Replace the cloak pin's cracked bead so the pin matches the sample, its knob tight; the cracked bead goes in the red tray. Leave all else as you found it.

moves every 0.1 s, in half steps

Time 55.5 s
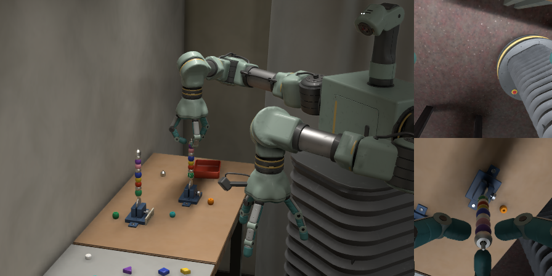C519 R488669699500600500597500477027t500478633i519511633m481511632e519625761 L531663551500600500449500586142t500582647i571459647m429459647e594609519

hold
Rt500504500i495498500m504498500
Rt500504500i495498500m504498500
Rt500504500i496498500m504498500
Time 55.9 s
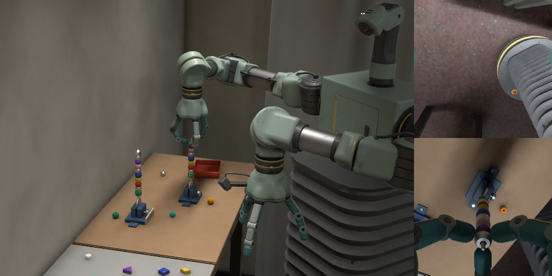C519 R488669700500600500597500477018t500483633i514508633m485509633e519625761 L531663551500600500449500586142t500582647i571459647m429459647e594609519

Rt500504500i496497500m504498500
Rt500499500i500499500m504498500
Rt500502498i495497497m504498497
Rt500508494i488494491m510494492
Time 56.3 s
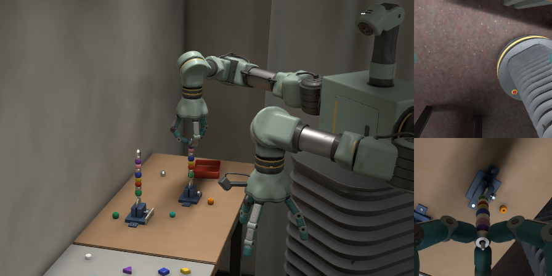C519 R488668700500600500597500477014t500484633i513507633m487507633e519625761 L531663551500600500449500586142t500582647i571459647m429459647e594609519

Rt500512492i484491487m514492488
R503494501t500508495i488493491m511494492
R503480501
R504462500498502501500
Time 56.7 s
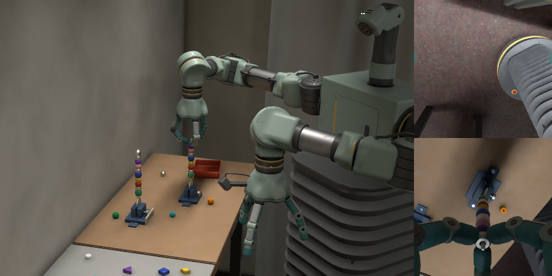C519 R488668700500600500597500477011t500487631i512506632m488506631e519625761 L531663551500600500449500586142t500582647i571459647m429459647e594609519

R504446498
R499438503
R485444519
R467456541
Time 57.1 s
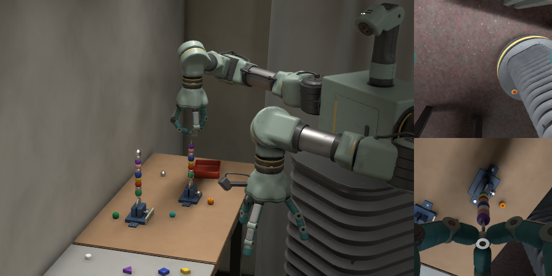C519 R487660700500600500597500476011t500487632i512506632m488506631e518624760 L531663551500600500449500586142t500582647i571459647m429459647e594609519

R445478566
R429500587
R422528595
R423552592
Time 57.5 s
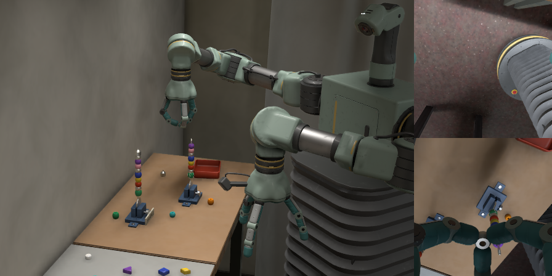C519 R477659712500600499597500476011t500487632i512506632m488506631e521623763 L531663551500600500449500586142t500582647i571459647m429459647e594609519

R430576584t500508495i486494490m512494491
R438594575t500509493i485493488m514493489
R447608565t500510493i483492487m516492488
R455616556
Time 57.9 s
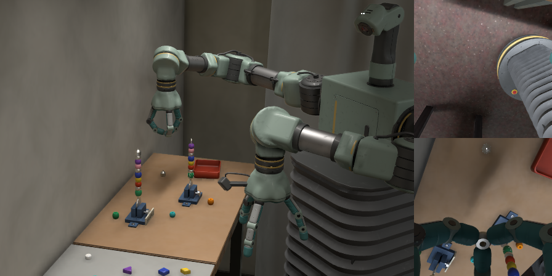C519 R467672724501600499597499476010t500487631i511507632m488506631e523625765 L531663551500600500449500586142t500582647i571459647m429459647e594609519

R465624544i484491487
R473630533501500502500
R484634520
R491632512
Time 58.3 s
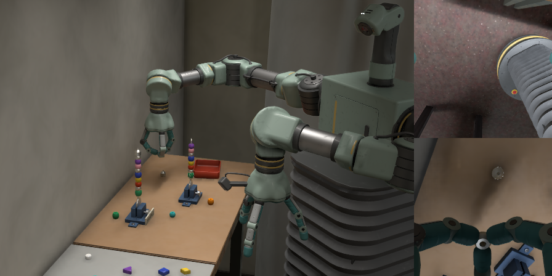C519 R461693730501600500597499476010t500487631i511506632m488506631e523627764 L531663551500600500449500586142t500582647i571459647m429459647e594609519

R498618505
R501598502
R503574501
R503550501
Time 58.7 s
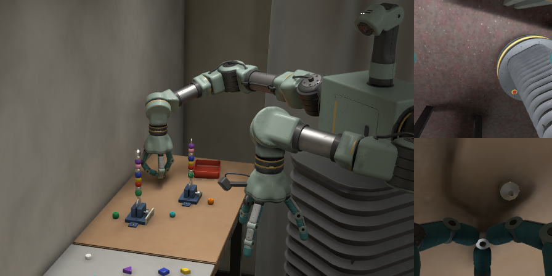C519 R461710731500600500597500476010t500487631i511506632m488506631e521631763 L531663551500600500449500586142t500582647i571459647m429459647e594609519

R503528501
hold
hold
hold
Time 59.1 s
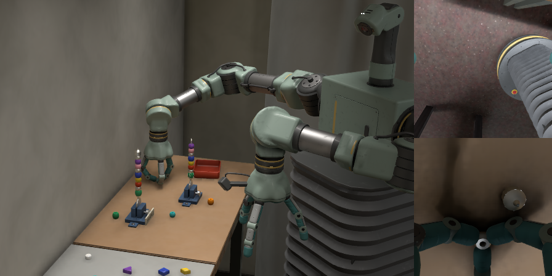C519 R461714731500600500597500476010t500487631i511506632m488506631e521632762 L531663551500600500449500586142t500582647i571459647m429459647e594609519

Rt500509494i484492488m515493489
R502496499500498500500t500504497i492496494m508496495
R502496499500496500500t500499500i499500500m501500500
Rt500498500i501501500m499501500
R502492499500500500500t500498500i502501500m498501500
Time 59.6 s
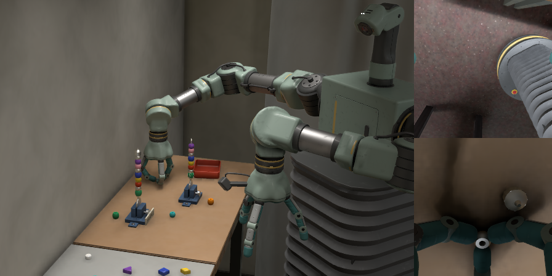C519 R460714731500600500597500477014t500484632i513507632m486507632e520632762 L531663551500600500449500586142t500582647i571459647m429459647e594609519

R504478498t500497499i503502499m497502499
R504456498t500494501i506503500m495503500
R504422498501502502500
R504392498i504502501m497502501
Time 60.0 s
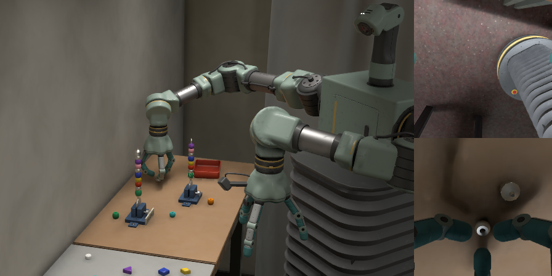C519 R461707731500600500597500476025t500479632i518510632m482510632e521631763 L531663551500600500449500586142t500582647i571459647m429459647e594609519

R507370496
R513360491
R521360480m499501500
R529362470
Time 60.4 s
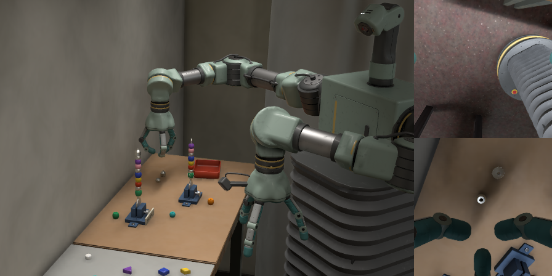C519 R462686730499600500597501476027t500478633i519510633m481510632e524627765 L531663551500600500449500586142t500582647i571459647m429459647e594609519

R541368457
R549374448
R559384436
R566394428
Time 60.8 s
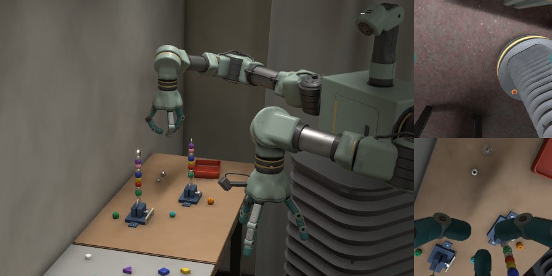C519 R468669723499600500597501476027t500478633i519510633m481511632e524624765 L531663551500600500449500586142t500582647i571459647m429459647e594609519

R575414416
R583434409e470490475 Le495502503
R588466402
R587496405
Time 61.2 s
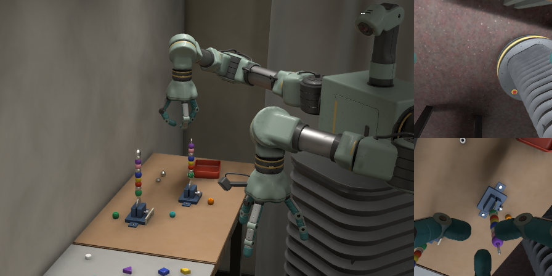C519 R481658707499600500597501476027t500478633i519510633m481511632e520623762 L531663551500600500449500586142t500582647i571459647m429459647e594609519

R567540427499500498500
R544572456
R522580481
R511566494
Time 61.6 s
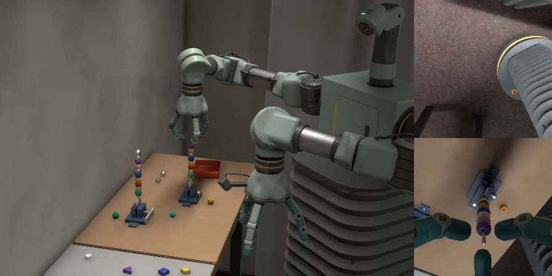C519 R488666700499600501597501476027t500478633i519510633m481511632e518625761 L531663551500600500449500586142t500582647i571459647m429459647e594609519

R505540497
hold
hold
hold
R503498501
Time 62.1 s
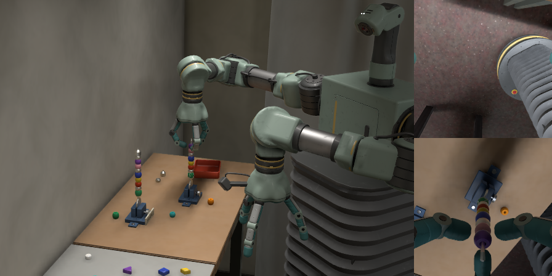C519 R488672699500600500597500476027t500478633i519510633m481511632e519626761 L531663551500600500449500586142t500582647i571459647m429459647e594609519

hold
Rt500505500i495498500m504498500
hold
Rt500505500m504498500
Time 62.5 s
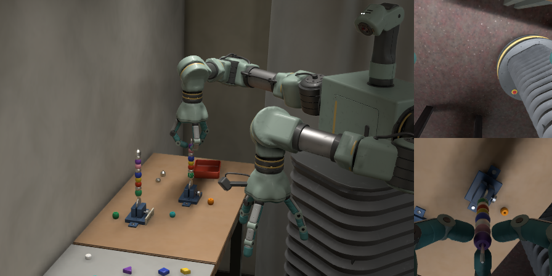C519 R488672700500600500597500476020t500482633i515509633m484509632e519626762 L531663551500600500449500586142t500582647i571459647m429459647e594609519

Rt500504500i496497500m504498500
Rt500503500i496497500m504498500
Rt500504500i496497500m504498500
Rt500500499i499500499m501500499
Rt500504496i493496494m507496495
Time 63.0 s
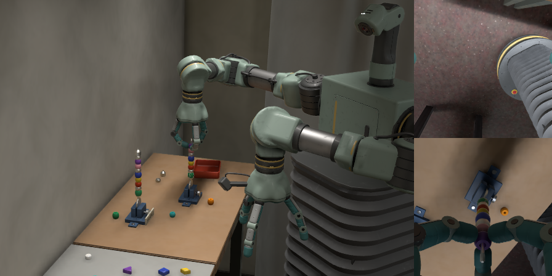C519 R488672700500600500597500476014t500485633i513507634m486508633e519626762 L531663551500600500449500586142t500582647i571459647m429459647e594609519

Rt500509493i486493489m513493490
Rt500512492i483490486m516490487
R504492498i484491487m516491488
R504484498
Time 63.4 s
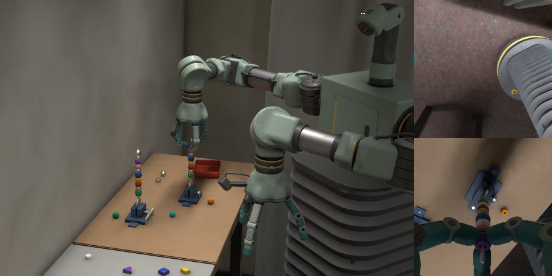C519 R488672700500600500597500476010t500487631i511506631m487506631e519626761 L531663551500600500449500586142t500582647i571459647m429459647e594609519

R502468499i485492488
R502452499
R502440499
R504432500
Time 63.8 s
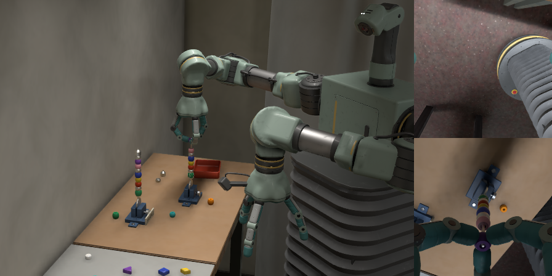C519 R488666700500600500597500476010t500487631i511506631m488506631e518625761 L531663551500600500449500586142t500582647i571459647m429459647e594609519

R490436507
R469448522
R438472541
R411502558
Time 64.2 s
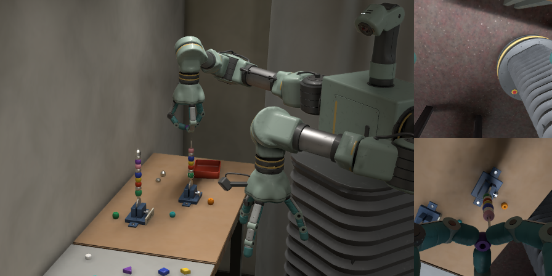C519 R484658702500600500597500476010t500487631i511506631m487506631e517623759 L531663551500600500449500586142t500582647i571459647m429459647e594609519

R399534566
R401568565
R413594558
R427614549
